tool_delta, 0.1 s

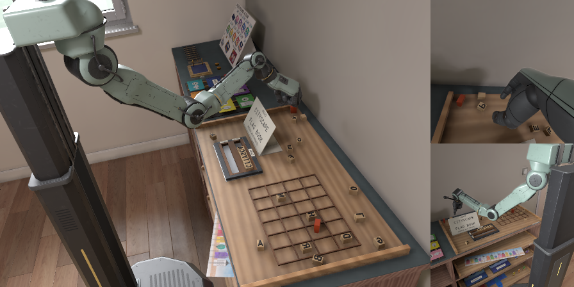R 220 830 1388, 6 97 22, 94 1 -33, 21, tips 20 28 149, 20 84 150, 8 53 89, -13 48 80. Base. Camera 1802, -7 58 81, 99 12 0

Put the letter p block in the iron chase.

R514512536497503504500t500500500i500500500m500500500r500500500 B500500500
